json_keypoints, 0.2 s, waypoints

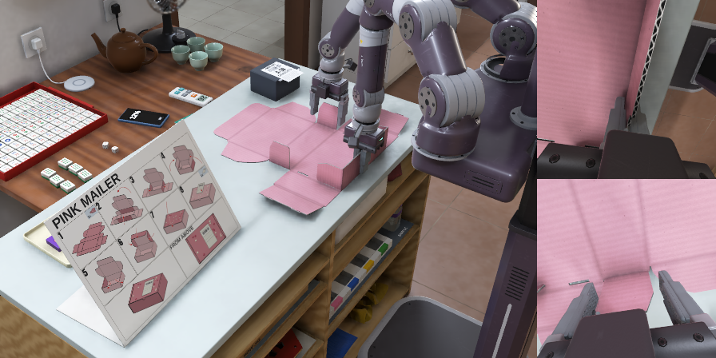R 520 -124 41, 1 0 -100, 100 -2 1, 84. L 326 20 23, 1 -1 -100, -100 1 -1, 7. Base. Camera -316 1322 1074, 47 -64 -61, -81 -59 -1
{"right": {"points": [518.0, -124.0, 160.6, 467.8, -122.8, 39.9, 571.5, -125.1, 41.3]}, "left": {"points": [324.3, 21.3, 143.0, 311.8, 20.6, 22.9, 339.2, 20.3, 23.1]}, "base": [0.0, 0.0, 0.000]}

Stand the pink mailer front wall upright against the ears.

{"right": {"points": [517.5, -124.3, 160.0, 466.9, -123.1, 39.4, 570.6, -125.5, 40.5]}, "left": {"points": [323.6, 21.5, 142.0, 314.0, 21.8, 22.0, 334.0, 21.3, 22.1]}, "base": [-0.1, 0.0, 0.000]}
